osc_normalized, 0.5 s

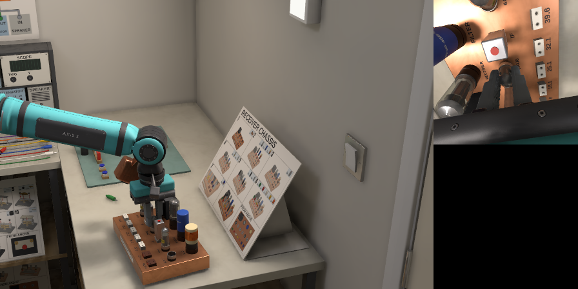R 124 -572 78, 0 0 -100, -49 87 0, 17. Base. Camera -1236 -869 948, 90 8 -42, 9 -100 0

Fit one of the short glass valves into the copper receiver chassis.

[0.000, 0.000, 0.000, 0.000, 0.004, 0.000, 0.32, 0.000, 0.000, 0.000]
